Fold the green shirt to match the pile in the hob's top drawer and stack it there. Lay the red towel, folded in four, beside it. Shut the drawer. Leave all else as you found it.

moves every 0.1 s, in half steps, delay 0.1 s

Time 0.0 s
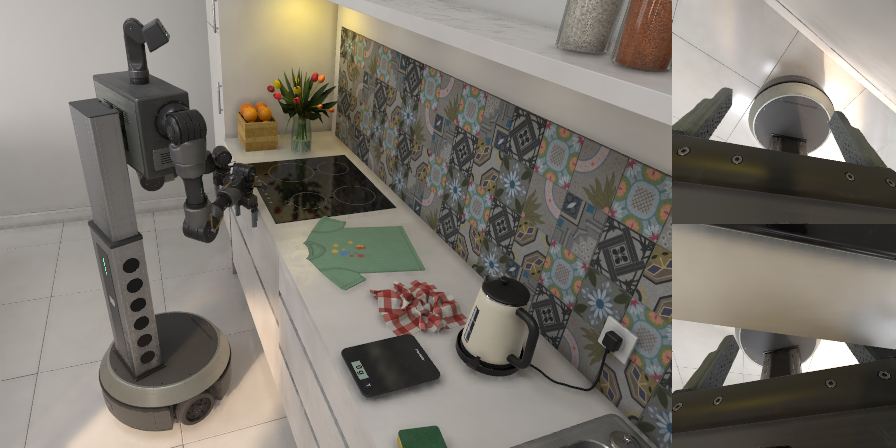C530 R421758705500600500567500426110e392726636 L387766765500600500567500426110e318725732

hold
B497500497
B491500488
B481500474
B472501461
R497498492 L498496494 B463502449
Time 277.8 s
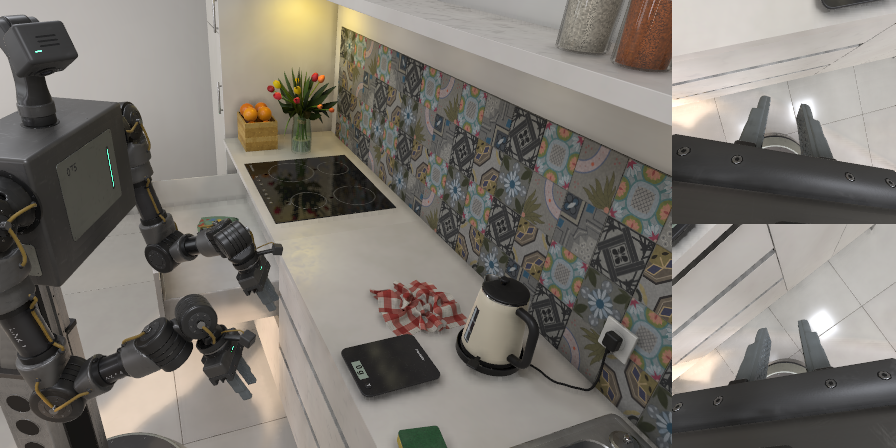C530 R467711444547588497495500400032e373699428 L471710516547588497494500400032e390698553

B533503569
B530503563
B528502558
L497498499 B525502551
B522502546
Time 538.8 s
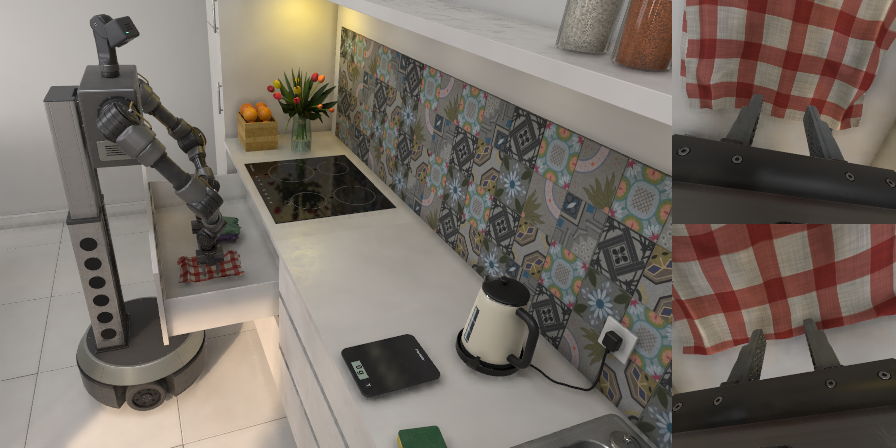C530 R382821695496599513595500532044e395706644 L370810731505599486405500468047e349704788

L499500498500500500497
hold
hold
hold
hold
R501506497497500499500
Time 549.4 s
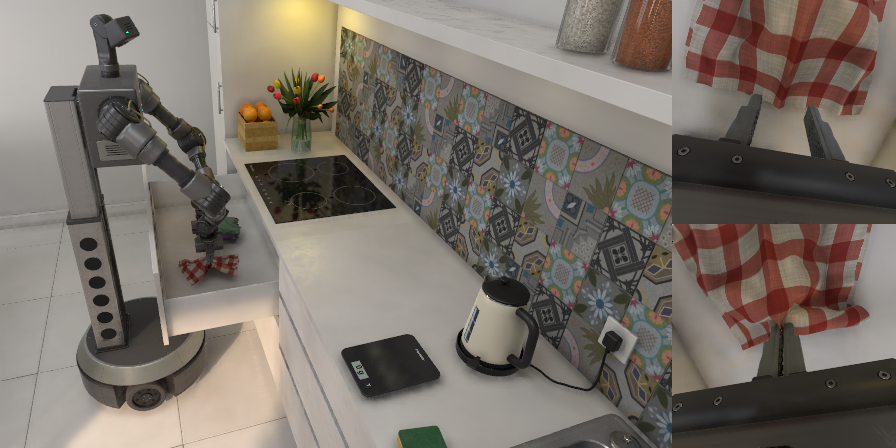C530 R381805697495598517595500532002e403699638 L370810730505599486405500468049e349704788

R498468511505500502500
R498476507
hold
R498496501
hold
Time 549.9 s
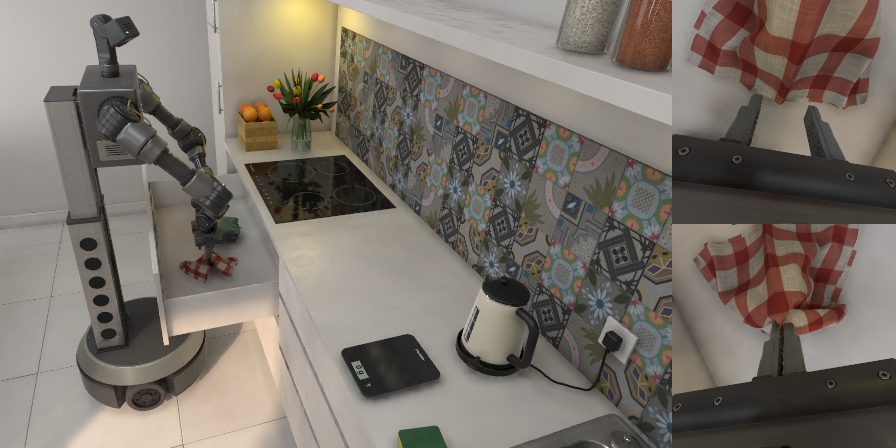C530 R381799699493598519595500532002e405696636 L370810730505599486405500468049e349704788

hold
hold
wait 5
L505500485496500500500
L510498471490500497500e507500491
Re506496504 L515496460488500496500
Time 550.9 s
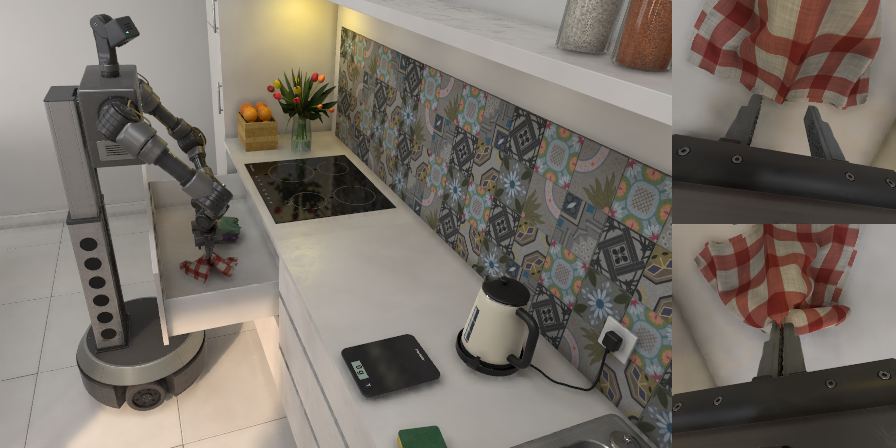C530 R381799699493598519595500532002e405696636 L371810730505599485405500468049e349704788

L514496463490500495500
L512508468490500497500
L507520474493500498500
L507526478495500498500
L505526479495500498500
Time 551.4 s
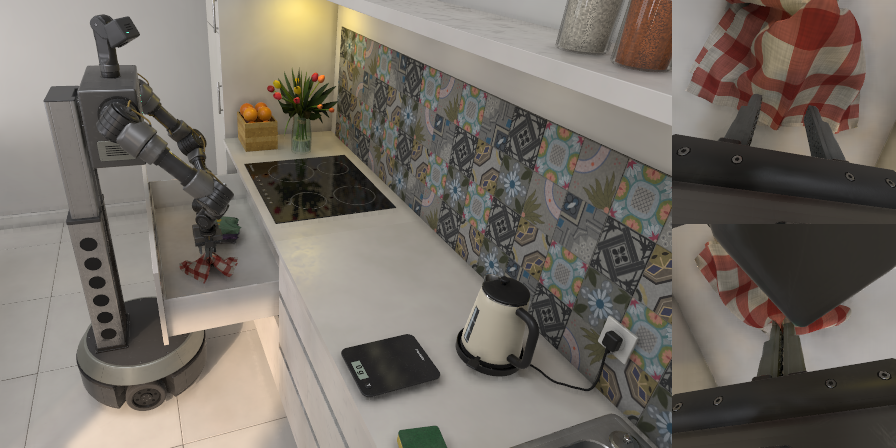C530 R381799699493598519595500532002e406696637 L374812722507597477405500468049e349706784

L504526488
L502524495
L500524500
L498524501
L500524500
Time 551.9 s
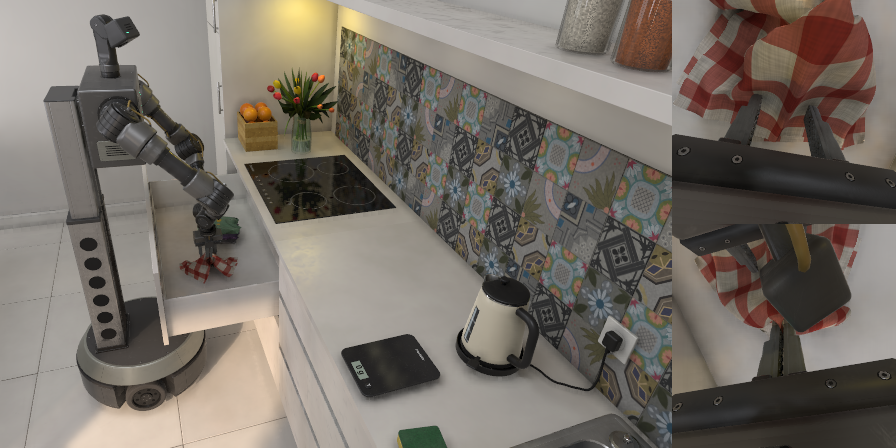C530 R381799699493598519595500532002e406696637 L375818719508596475405500468049e348709778

L500524500
L500524500
L500522500
L500514500
hold
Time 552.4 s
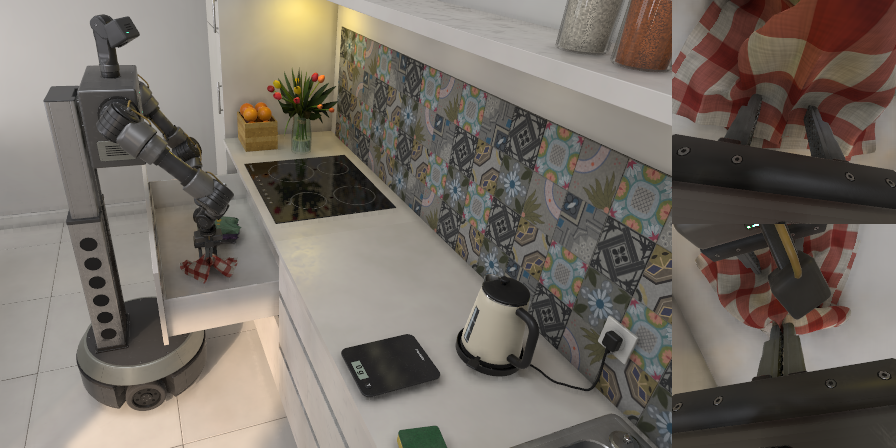C530 R381799699493598519595500532002e406696637 L375824719508596475405500468049e346711773

hold
hold
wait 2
L496494508503500501497
L494488517505500502493
L492484524507500502500
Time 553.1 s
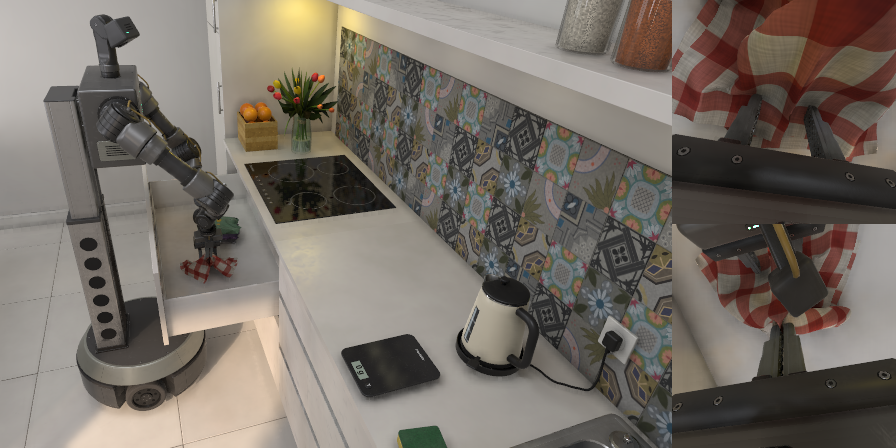C530 R381799699493598519595500532002e406696637 L374824719508597476405500468049e346711773

L494484524507500502500
L491488522510500503500
L492496524510500505500
L490500525512500504500
L493500526512500504500
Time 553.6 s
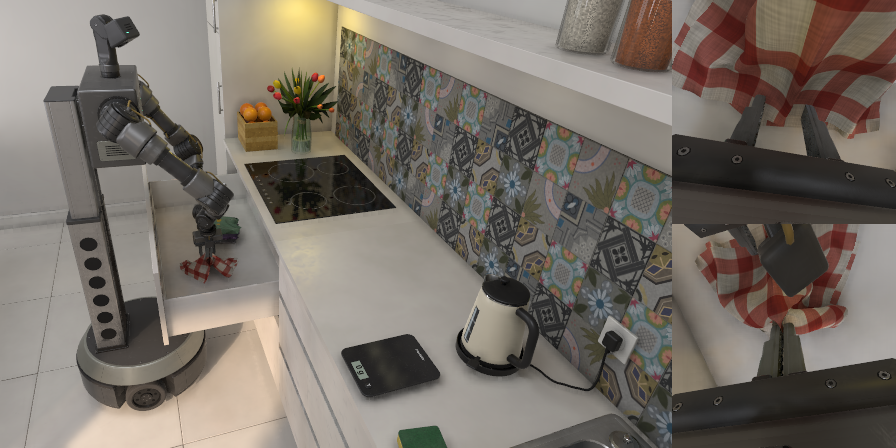C530 R381799699493598519595500532002e406696637 L372821725505598483405500468042e347710778

L490498525512500504504e510492498
L494498524510500505500
L495500517508500504500
L498500507504500500497
hold
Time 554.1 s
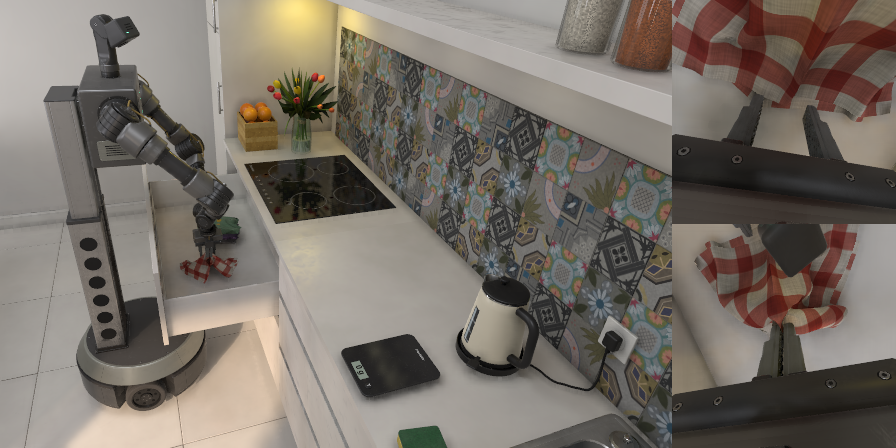C530 R381799699493598519595500532002e406696637 L371821731503600491405500468046e348708778

L498500501500500500500
hold
hold
hold
L501508497500498500500
L503516497500496500500
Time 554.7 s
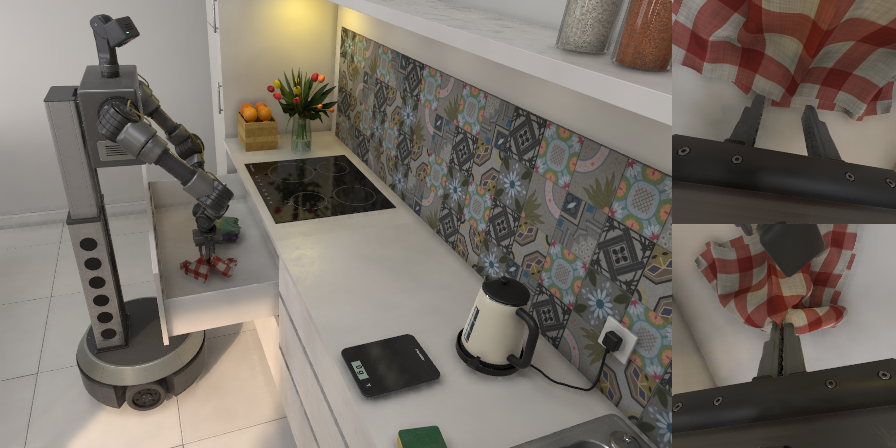C530 R381799699493598519595500532002e406696637 L371821731503600492405500468043e348708778

L504520494500494500500
L507518495500494500500
L505514496
L501512497
L500508500
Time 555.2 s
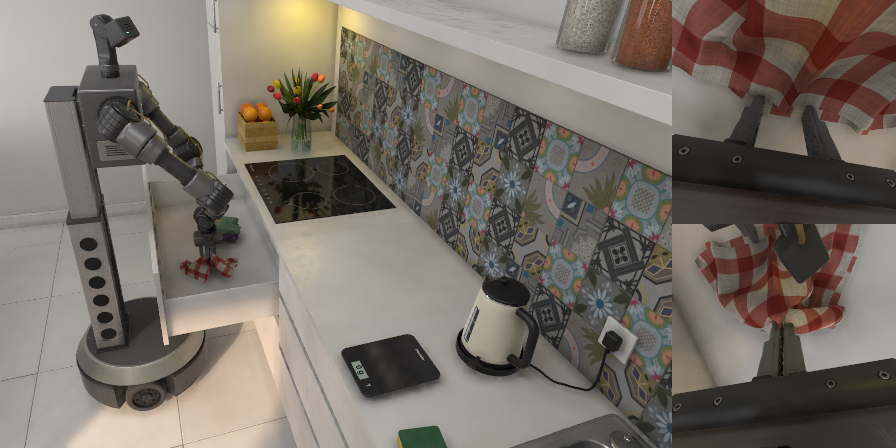C530 R381799699493598519595500532002e406696637 L372825730503600491407500464043e347710773

L500508500
L502506499
L499508498
hold
hold
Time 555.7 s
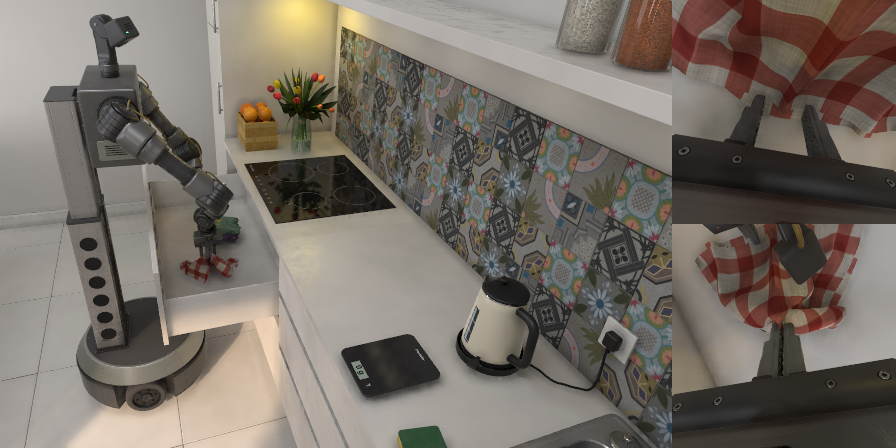C530 R381799699493598519595500532002e406696637 L372827730503600492407500464043e347711771

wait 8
L500508500500498500490
L499508498500498500490
L499508498498500501490
hold
L498508501500500500493
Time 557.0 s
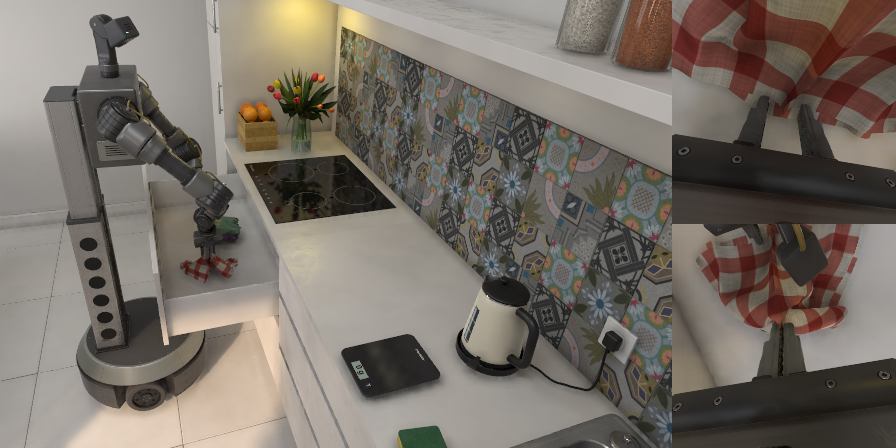C530 R381799699493598519595500532002e406696637 L372827729503600492407500464033e347711771

hold
L498508501500500500490
L498508501498500501490
L499508503498500501493
hold
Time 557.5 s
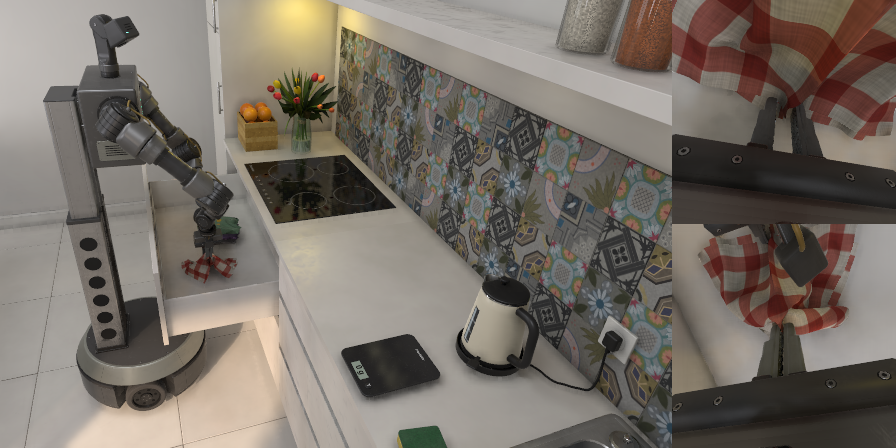C530 R381799699493598519595500532002e406696637 L372826729503600491407500464012e347711771

L497508503500500500494
L497508503502500499494
hold
hold
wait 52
L497494503
